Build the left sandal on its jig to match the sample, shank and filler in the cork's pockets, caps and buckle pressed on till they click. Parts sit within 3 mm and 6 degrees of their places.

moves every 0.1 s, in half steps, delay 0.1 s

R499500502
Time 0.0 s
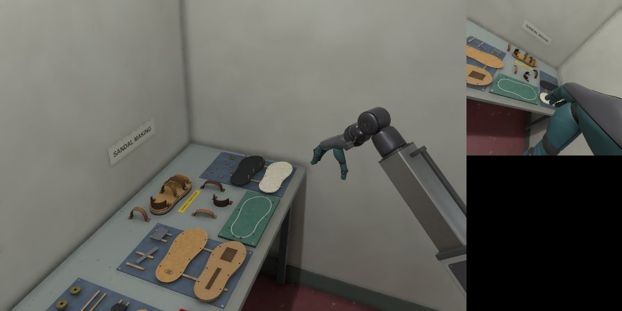C530 R573659509500600500434500575093t515490622i521603619m504605623r487605619l472601598e606624474

R499498502
R499492502e501490498
R501484503e500482500
R501476503e500476500
R499468502e500468500
R500460500e500460500
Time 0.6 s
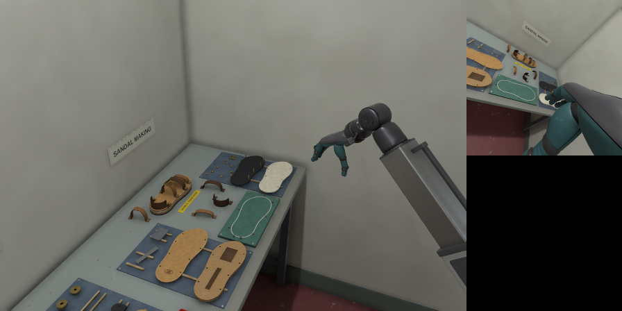C530 R573655509500600500434500575093t515490622i521603619m504605623r487605619l472601598e606618474

R500452500e500452500
R501452503e500452500
R501456503e499456502
R499458502e500458500
R499466502e500464500
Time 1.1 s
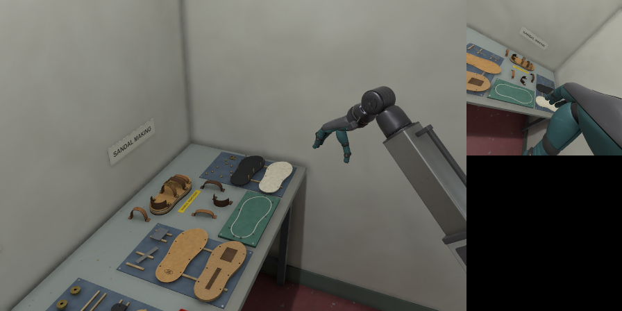C530 R573642509500600500434500575093t515490622i521603619m504605623r487605619l472601598e606605474

R499462502e500462500
R501460503e500460500
R501464503e500464500
R499468502e500468500
R499474502e500472500
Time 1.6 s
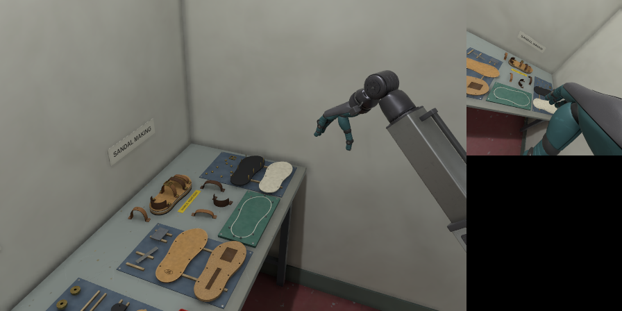C530 R573631509500600500434500575093t515490622i521603619m504605623r487605619l472601598e606595474

R500468500e501466498
R501460503e500458500
R501456503e500456500
R499460502e500458500
R499456502e500456500
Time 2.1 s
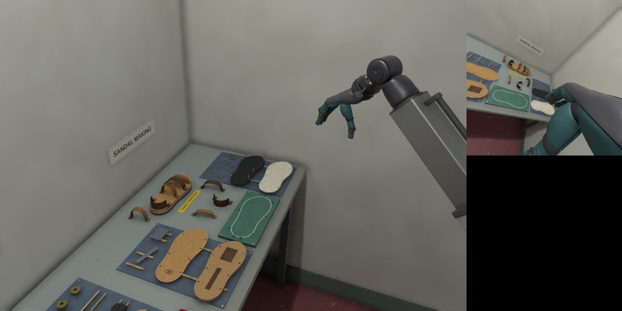C530 R573621509500600500434500575093t515490622i521603619m504605623r487605619l472601598e606584474

R499458502e502456501
R501460503e500458500
R501456503e500456500
R499456502e500456500
R499462502e498462499
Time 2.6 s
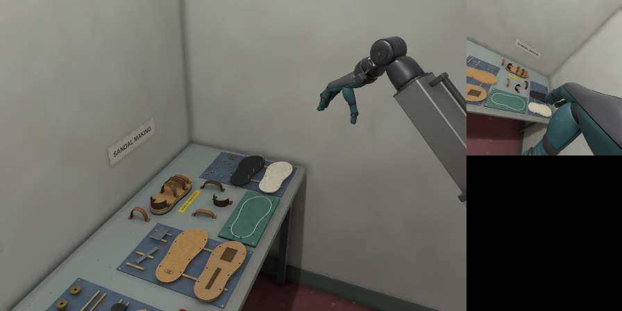C530 R573610509500600500434500575093t515490622i521603619m504605623r487605619l472601598e606574474

R499466502e500464500
R501460503e500460500
R501456503e500456500
R499456502e500456500
R499462502e499460497
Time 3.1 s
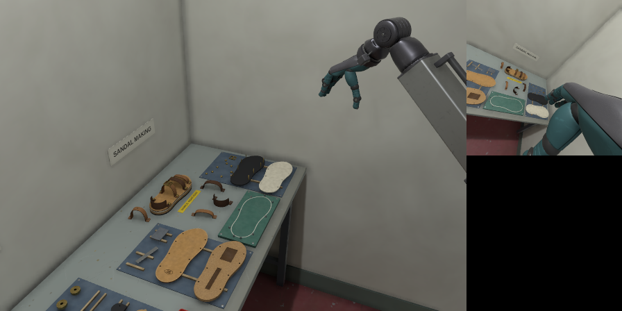C530 R573597509500600500434500575093t515490622i521603619m504605623r487605619l472601598e606561474

R501464503e500464500
R501468503e500468500
R499476502e500474500
R499484502
R499492502
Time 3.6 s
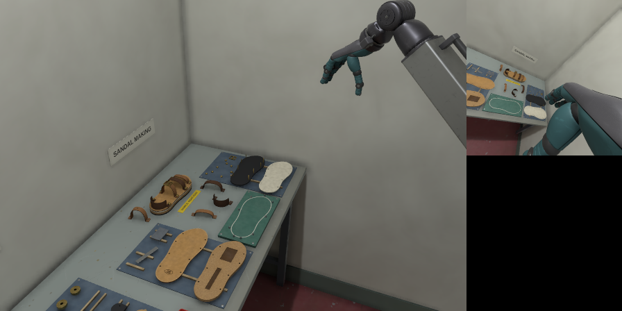C530 R573589509500600500434500575093t515490622i521603619m504605623r487605619l472601598e606553474

hold
hold
Re500498500
hold
R501500503
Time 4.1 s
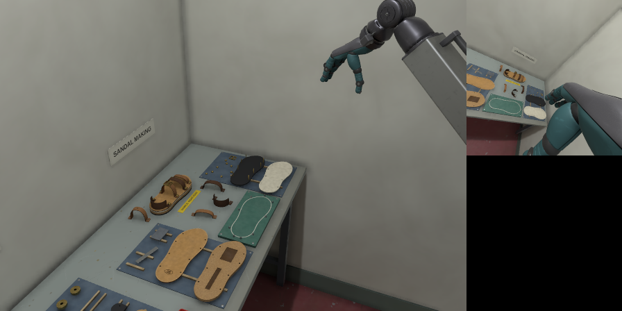C530 R573588509500600500434500575093t515490622i521603619m504605623r487605619l472601598e606553474

hold
Ri501500500r500490503l500497501
Ri502500500m501500500r500466500l501481506
Rm502500500r502438482l505453501
Ri502500500m502500500r503441465l509438479
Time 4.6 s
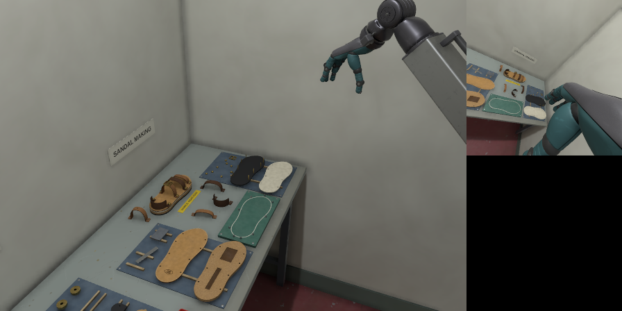C530 R573588509500600500434500575093t515490622i523603619m504605623r487585623l472591603e606553474

Rr504460459l509451470
Rr503484472l507475471
Rl502494488
Rr500499495l502498496
R499486502r500500498l502499497
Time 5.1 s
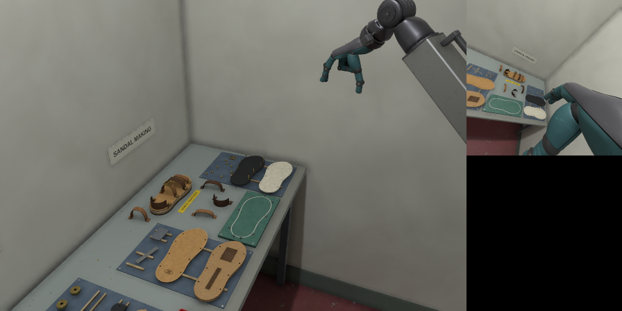C530 R573588509500600500434500575093t515490622i524603619m506605623r491532580l480533574e606553474

R499466502
R501444503l501500497
R501430503l501500499
R501434503
R500448500
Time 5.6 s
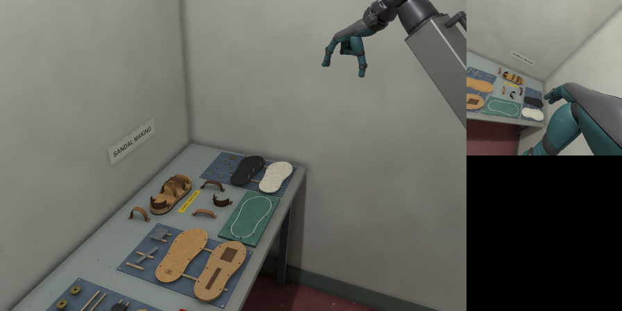C530 R573573509501600500434500575093t515490622i524603619m506605623r491532578l482532571e606539475

R499468502
hold
hold
hold
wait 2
R500500504
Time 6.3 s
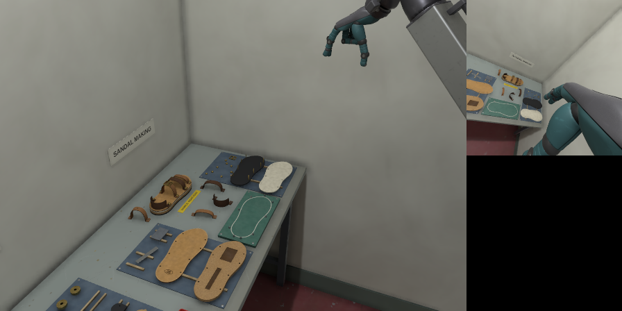C530 R573569509500600500434500575093t515490622i524603619m506605623r491532578l482532571e605536475

hold
hold
hold
B503499503
B511495509
B521491516
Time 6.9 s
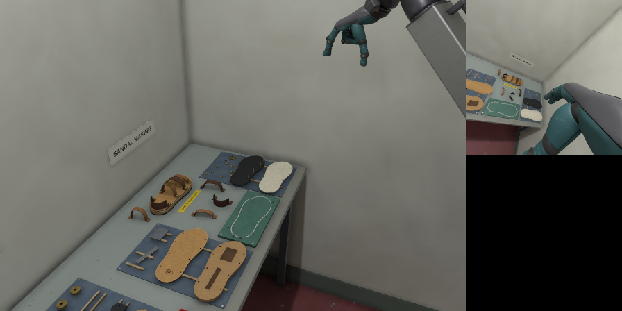C530 R572569509500600500434500575093t515490622i524603619m506605623r491532578l482532571e603535476

B531487524
B540484531
B547482536
B552480541
B557478545
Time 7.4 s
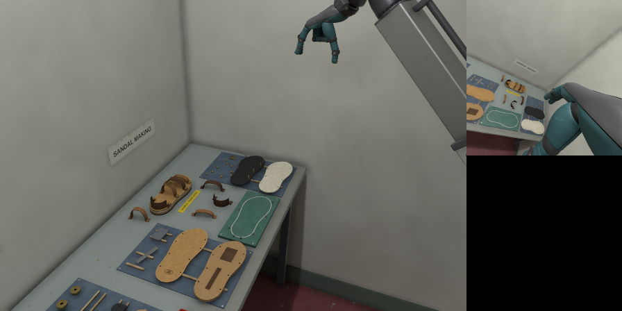C530 R548569516500600500426500567093t515490622i524603619m506605623r491532578l482532571e581536488

B560477547
B561477547
B560477547
B557478545
B553479542
